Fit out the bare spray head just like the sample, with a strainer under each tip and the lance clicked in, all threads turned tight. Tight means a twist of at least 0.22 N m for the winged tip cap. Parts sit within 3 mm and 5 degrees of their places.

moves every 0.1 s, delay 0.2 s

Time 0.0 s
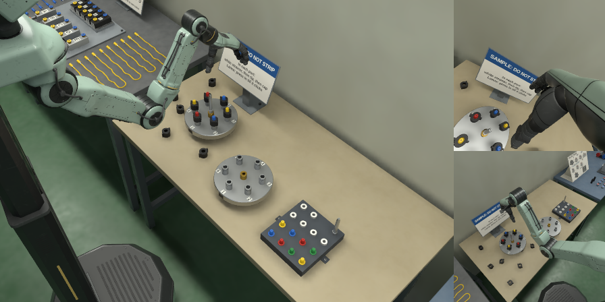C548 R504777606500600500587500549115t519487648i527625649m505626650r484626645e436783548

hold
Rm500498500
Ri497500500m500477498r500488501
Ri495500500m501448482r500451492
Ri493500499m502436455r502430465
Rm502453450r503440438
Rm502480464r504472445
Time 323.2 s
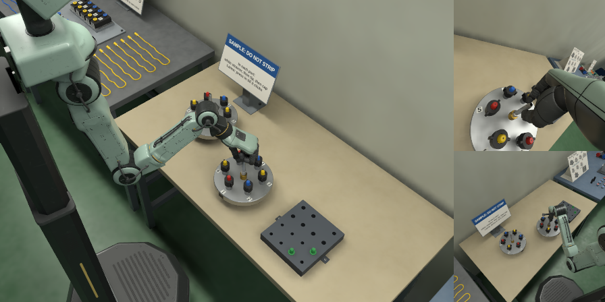C548 R519820524500600500599500486007t519538648i521575650m508553590r487549580e418809507

Rt500504500i501495500
Rt500499500i501494500
Rt501503499i501495499m500500499
Rt501508498i501491497m500500496r500500497
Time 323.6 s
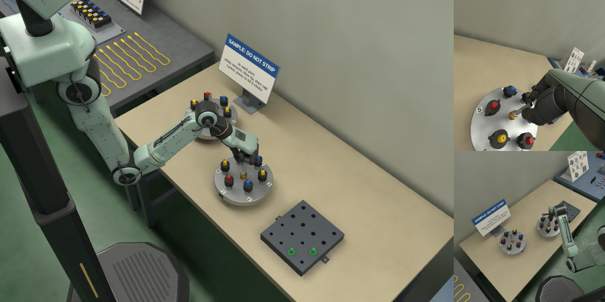C548 R519820524500600500599500486001t519541649i521571651m508553590r487549580e418809507

Rt502513496i502488495r500500496
Rt501513496m500500496
Rt501513496i502488496m500500496r500500497
Ri502487496m500500496r500500497
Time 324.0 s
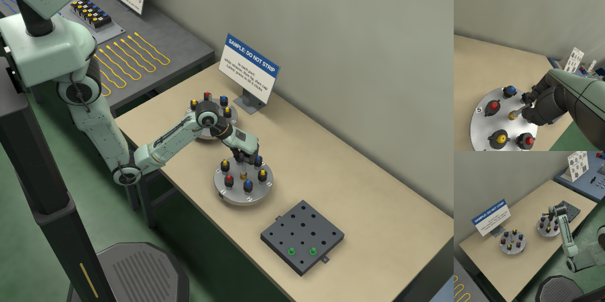C548 R519820524500600500599500486000t520542648i522569650m508553586r487549577e418809507

Rm500500496r500500497
Rm500500496r500501497
R500498500r500501497
R500497500m500500497r500501497
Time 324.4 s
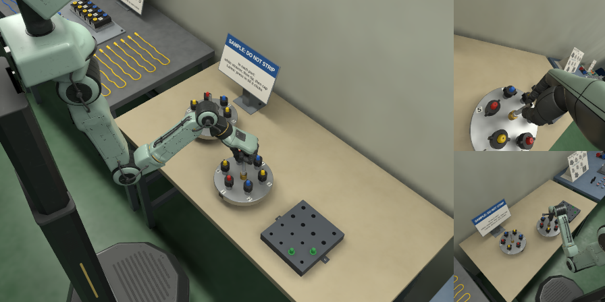C548 R519820524500600500599500486000t520542648i522569650m508553581r487549573e418809507

R500496500m500500497r500501497
R499495500
Rm500501498r500501498
hold
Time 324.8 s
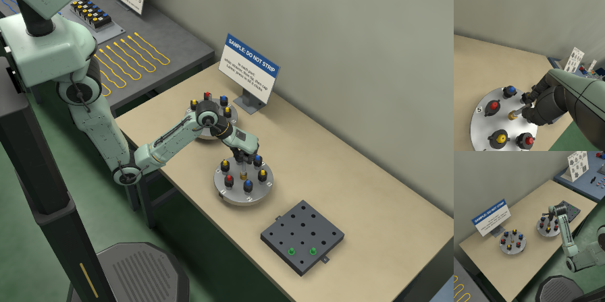C548 R519820524500600500599500486000t520542648i522569650m508553577r487550569e418809507

hold
R500498500t501506499i501493498
Rt500499500i500499500m500499500r500500501
R499494500i500501500
R499489500i500501500
R498480500t500500499i500501500
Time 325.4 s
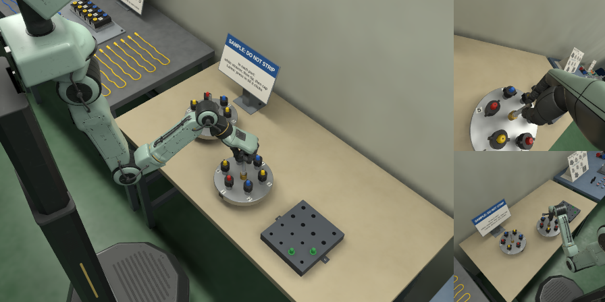C548 R519820524500600500599500486001t519541649i521570651m508554576r487551568e418809507

R495472499t500499500i500501500
R483470496t500495500i499506499m500500502r500499502
R472474494t500491500i499508499m500497505r500498506
R468482494t500489500i499511499m500499508r500498508
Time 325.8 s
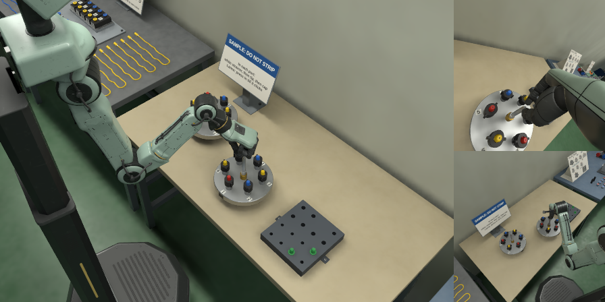C548 R518811524501600500599499486002t520541648i521571651m508553576r487551569e422808508

R470489494t500488500i499511500m500500505r500499507
R478495496t500488500i499511500m500500503r500499505
R487499498t500488500i499511500m500500503r500500503
R494501499t500490500i499510500m499501506
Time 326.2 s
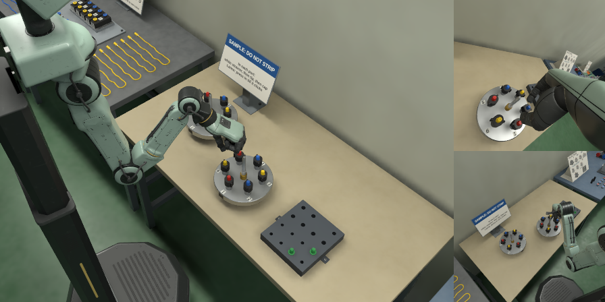C548 R505802521501600500599499486018t519530648i520583650m508552583r487549576e418809508

Ri500506500
Rm500501503
hold
hold
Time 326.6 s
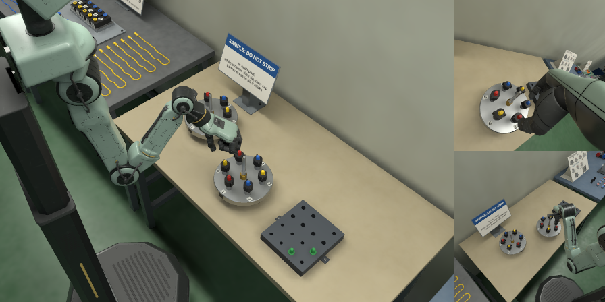C548 R502802521500600500599500486038t519517648i519595650m508553588r487549579e416809507

hold
hold
hold
hold
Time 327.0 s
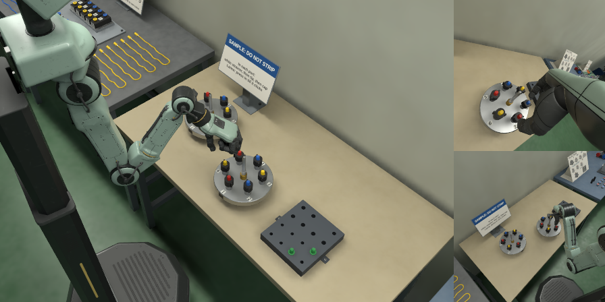C548 R502802521500600500599500486039t519516648i520595650m508553589r487549579e416809507

hold
hold
hold
hold
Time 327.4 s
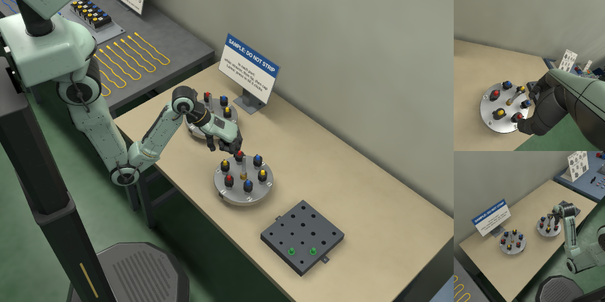C548 R502802521500600500599500486039t519516648i520595650m508553589r487549579e416809507

done
